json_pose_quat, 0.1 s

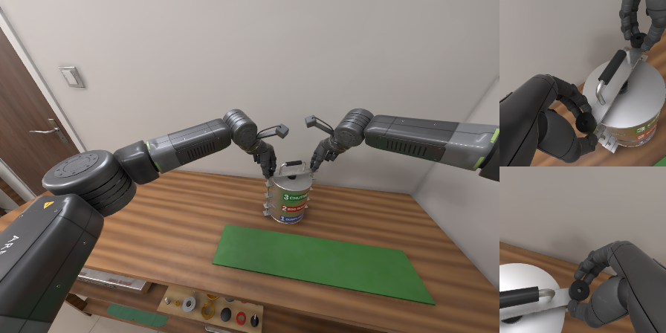R 631 -246 219, 9 22 -97, 93 -38 0, 28, tips 15 25 124, 24 68 126, 6 69 125, -10 42 58, -22 41 52. L 591 -74 218, -10 -22 -97, -93 37 1, 28, tips 15 -25 124, 24 -68 125, 6 -68 125, -10 -42 57, -22 -41 51. Base. Head -1 29. Camera 118 -2 551, 84 -1 -55, -1 -100 0
{"right": {"position": [0.631, -0.246, 0.219], "rotation": [0.067, -0.824, -0.554, -0.097], "gripper": 0.028, "thumb": [0.015, 0.025, 0.124], "index": [0.024, 0.068, 0.126], "middle": [0.006, 0.069, 0.125], "ring": [-0.010, 0.042, 0.058], "little": [-0.022, 0.041, 0.052]}, "left": {"position": [0.591, -0.074, 0.218], "rotation": [0.103, 0.559, -0.820, 0.062], "gripper": 0.028, "thumb": [0.015, -0.025, 0.124], "index": [0.024, -0.068, 0.125], "middle": [0.006, -0.068, 0.125], "ring": [-0.010, -0.042, 0.057], "little": [-0.022, -0.041, 0.051]}, "base": [0.000, 0.000, 0.000], "head": [-0.009, 0.513]}

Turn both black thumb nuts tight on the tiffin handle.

{"right": {"rotation": [0.087, -0.718, -0.685, -0.087], "gripper": 0.029, "index": [0.024, 0.069, 0.126], "ring": [-0.010, 0.042, 0.060], "little": [-0.021, 0.041, 0.054]}, "left": {"position": [0.591, -0.075, 0.218], "rotation": [0.091, 0.690, -0.714, 0.078], "thumb": [0.015, -0.026, 0.124], "ring": [-0.010, -0.042, 0.058], "little": [-0.021, -0.041, 0.051]}}
